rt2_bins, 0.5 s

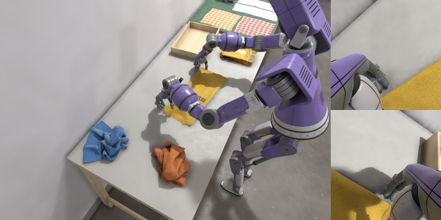R 534 -187 36, -34 1 -94, 94 -3 -34, 52, tips 15 13 124, 21 81 125, 4 81 126, -13 81 122. L 545 228 36, -34 1 -94, -94 3 34, 52, tips 15 -13 124, 21 -80 125, 4 -80 125, -12 -80 122. Base. Camera 68 967 1091, 35 -52 -78, -83 -55 0

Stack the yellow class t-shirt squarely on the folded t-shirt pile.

0 128 128 163 130 106 137 115 128 128 128 128 128 128 128 128 128 128 128 128 127 127 162 128 105 135 117 128 128 128 128 128 128 128 128 128 128 128 128 128 128 128
